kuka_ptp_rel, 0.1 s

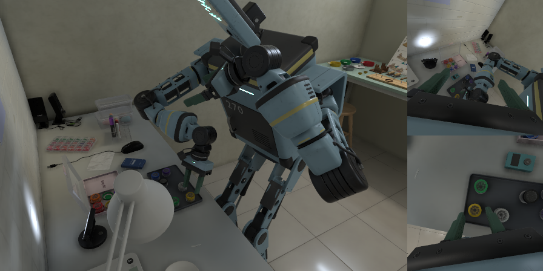R joints 93 14 -100 119 -136 89 94, 371 12 58, 35 7 -94, 24 -97 1, 47. L joints 101 45 -33 127 -78 75 28, 400 93 480, 26 -81 -52, -86 -44 25, 110. Torso joints 423. Base. Camera 845 686 763, -53 -68 -50, -79 61 1

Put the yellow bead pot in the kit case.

R: PTP_REL {A1 -0.40, A2 -0.09, A3 -0.30, A4 -0.70, A5 -0.50, A6 -0.52, A7 -0.24}
